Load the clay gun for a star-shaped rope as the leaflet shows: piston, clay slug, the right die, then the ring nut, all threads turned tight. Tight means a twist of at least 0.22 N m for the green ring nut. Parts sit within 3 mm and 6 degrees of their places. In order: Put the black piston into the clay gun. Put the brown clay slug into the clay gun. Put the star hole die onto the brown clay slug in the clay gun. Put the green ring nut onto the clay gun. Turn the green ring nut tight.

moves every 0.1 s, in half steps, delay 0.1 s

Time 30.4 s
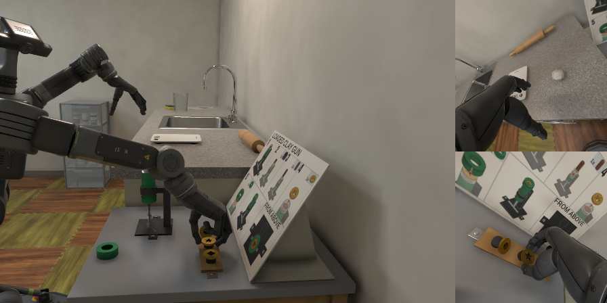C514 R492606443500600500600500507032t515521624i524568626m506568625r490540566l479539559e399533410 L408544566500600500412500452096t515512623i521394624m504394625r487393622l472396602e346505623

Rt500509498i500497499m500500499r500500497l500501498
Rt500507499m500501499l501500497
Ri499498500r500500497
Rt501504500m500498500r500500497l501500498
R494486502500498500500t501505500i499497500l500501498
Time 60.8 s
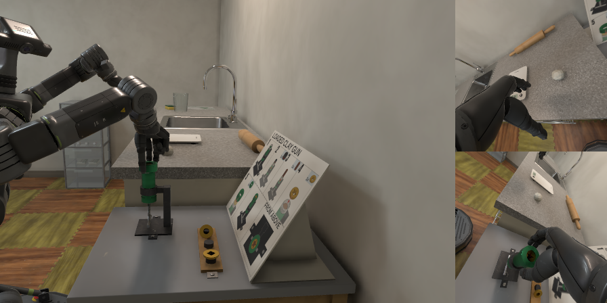C514 R448567472500600500494500600055t515512625i524582625m506582626r490540566l479539559e395544405 L408544566500600500412500452096t515512623i521394624m504394625r487393622l472396602e346505623

hold
hold
R496498501
hold
Rt500504500i500495500m500494500
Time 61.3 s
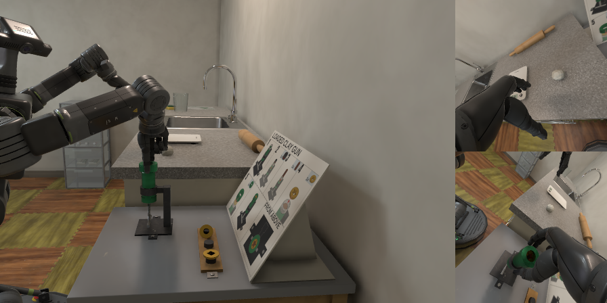C514 R448567472500600500483500599055t515512625i524582625m506582626r490540566l479539559e396542407 L408543566500600500412500452096t515512623i521394624m504394625r487393622l472396602e346505623

hold
R496498499500502500500t500505500i500495500
R496496499t500505500i500495500m500494500
R498496501500508500500i500495500m500494500
R498496501499516498500t501499499i500495500m500499499
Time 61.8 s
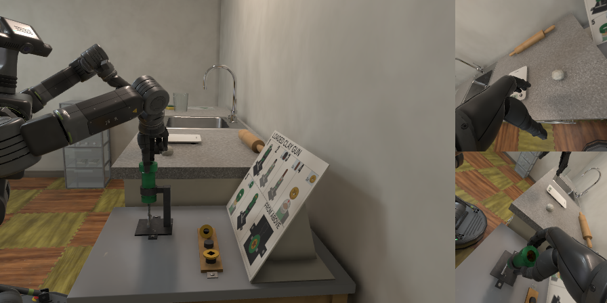C514 R448567472500600500485500599044t514516625i524575625m506576626r490540566l479539559e396542406 L408544566500600500412500452096t515512623i521394624m504394625r487393622l472396602e346505623

R498498501499540498500t501505499i500499500m500497499
R498498501500572500500t501512498i499497499m500494498r500500498l500501498
R498498501500596500500t501519497i499494498m500491497r500500497l501500497
R498498501501606498500i499492498m500490497e462546483
R501498502501608498500t501517497i499491499m499489497r500500497l501501497
